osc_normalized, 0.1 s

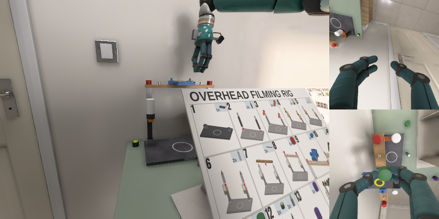R 432 -532 344, 14 1 -99, -82 56 -11, 22, tips 0 -20 145, 12 18 146, -12 20 146. L 576 -2 532, 38 -18 -91, 42 91 0, 28, tips 0 23 145, 12 -22 147, -12 -22 147. Base. Head -46 11. Camera 171 -67 268, 69 -70 -18, -72 -70 0

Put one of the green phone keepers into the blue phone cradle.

[0.049, 0.014, -0.024, -0.019, 0.031, 0.006, 0.88, 0.000, 0.000, 0.000, 0.000, 0.000, 0.000, 0.000, 0.000, 0.000, 0.000, 0.000, 0.000, 0.000, 0.000, 0.000, 0.56, 0.000, 0.000, 0.000, 0.000, 0.000, 0.000, 0.000, 0.000, 0.000, 0.000, 0.000, 0.000, 0.000, 0.000]
